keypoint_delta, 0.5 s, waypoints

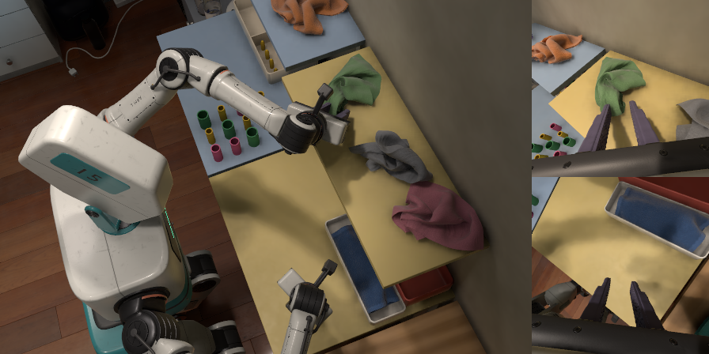R -30 1381 411, -6 93 36, 67 31 -68, 38. L 68 1127 761, 34 68 65, 89 0 -46, 36. Base. Camera 1515, -8 88 47, 100 9 0

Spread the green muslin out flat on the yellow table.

R500500500500500500500500500 L501504503495499503504499498 B500500500
